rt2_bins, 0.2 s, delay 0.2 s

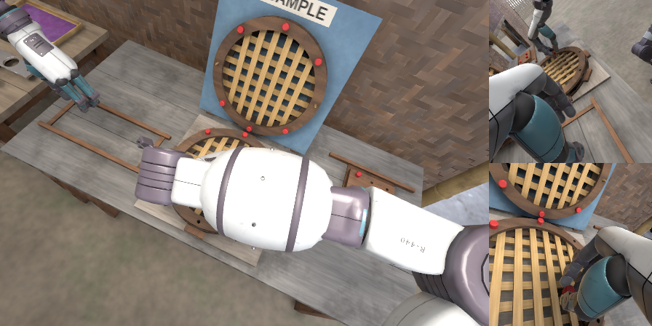R 625 33 134, 1 -1 -100, 84 -55 1, 6, tips 22 45 153, 34 72 154, 9 70 154. L 655 443 201, 1 -2 -100, 8 100 -2, 42, tips 21 -26 153, 29 -89 154, 6 -89 155. Base. Camera 386 -57 729, 48 7 -87, 37 -92 13

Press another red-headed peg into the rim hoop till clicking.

0 114 161 126 128 128 128 255 128 128 128 128 128 128 128 128 128 128 128 128 128 128 128 164 128 128 128 128 128 128 128 128 128 128 128 128
